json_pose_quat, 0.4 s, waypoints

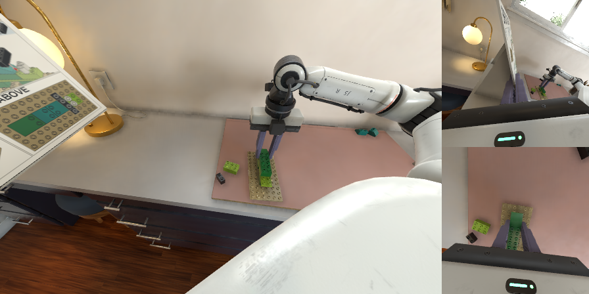R 360 -338 63, 0 0 -100, -58 -82 0, 31. L 317 329 385, 66 -72 -22, -56 -66 50, 3. Base. Camera 140 -41 440, 61 -36 -71, -50 -86 0
{"right": {"position": [0.360, -0.338, 0.063], "rotation": [0.000, -0.953, 0.303, -0.001], "gripper": 0.031}, "left": {"position": [0.317, 0.329, 0.385], "rotation": [0.396, 0.774, -0.114, 0.482], "gripper": 0.003}, "base": [0.000, 0.000, 0.000]}

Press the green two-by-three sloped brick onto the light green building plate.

{"right": {"position": [0.361, -0.340, 0.062], "gripper": 0.021}, "left": {"position": [0.317, 0.329, 0.386], "rotation": [0.398, 0.770, -0.113, 0.486], "gripper": 0.000}}
